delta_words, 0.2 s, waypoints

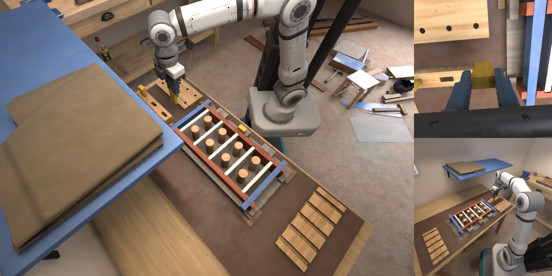R -130 525 509, -2 100 0, 69 1 -73, 29. Base. Camera 683, -1 87 49, 100 1 0

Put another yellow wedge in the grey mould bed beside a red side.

R right 51 up 10 near 14 tipaway 0 close 28 B500500500
